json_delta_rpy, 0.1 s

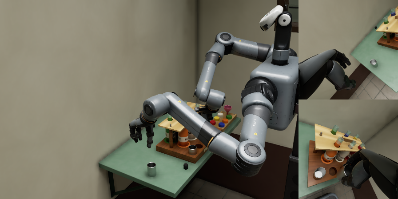R 344 90 165, -2 -2 -100, 73 -68 0, 34, tips 17 21 123, 26 72 125, 6 72 125, -13 42 57. L 415 483 268, 0 1 -100, -97 23 0, 50, tips 17 -14 123, 27 -79 124, 6 -80 125, -13 -40 66. Base. Camera -300 1356 960, 56 -72 -41, -81 -59 -5

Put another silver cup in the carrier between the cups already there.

{"right": {"position": {"x": 9.2, "y": -1.1, "z": -16.3}, "grip": 0.21}}
